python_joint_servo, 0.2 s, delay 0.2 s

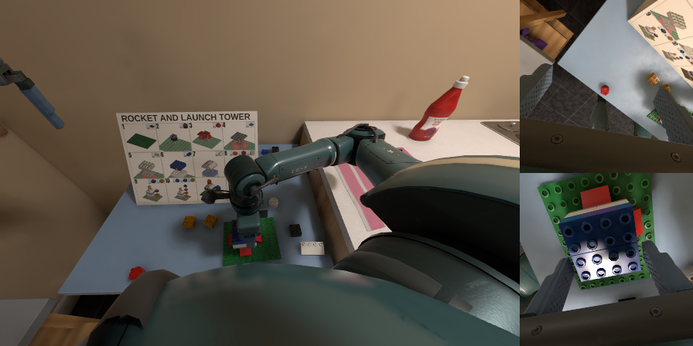R joints 65 42 -82 132 -110 96 21, 301 -125 870, 0 0 -100, 92 -39 0, 74. L joints 113 28 -94 61 -76 106 -145, 559 208 1141, 0 1 -100, 0 -100 -1, 110. Torso joints 380. Base. Head -30 46. Camera 99 -40 1310, 60 -35 -72, -50 -87 0
right.servo_j([1.130, 0.737, -1.424, 2.311, -1.914, 1.673, 0.367])
right.gripper.move(0.074)
left.servo_j([1.969, 0.484, -1.642, 1.071, -1.318, 1.842, -2.533])
left.gripper.move(0.110)
torso.move(0.380)
base.move(0.000, 0.000, 0.000)
head.move(-0.524, 0.799)

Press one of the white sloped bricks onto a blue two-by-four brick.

right.servo_j([1.164, 0.743, -1.388, 2.329, -1.856, 1.702, 0.378])
left.servo_j([1.969, 0.485, -1.642, 1.072, -1.318, 1.842, -2.532])
